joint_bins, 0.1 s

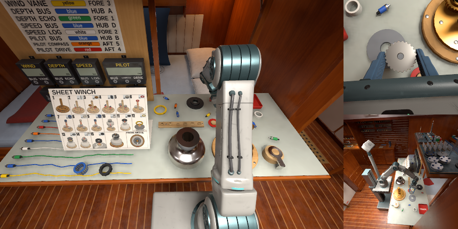R joints -1 36 -6 95 -34 68 -49, 542 -157 91, -27 -55 -79, -89 45 -1, 55. Torso joints 556. Base. Head -1 47. Camera 3 149 647, 68 -1 -73, -1 -100 0

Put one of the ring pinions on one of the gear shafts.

124 118 128 142 128 127 134 104 128 128 128 128 128 128
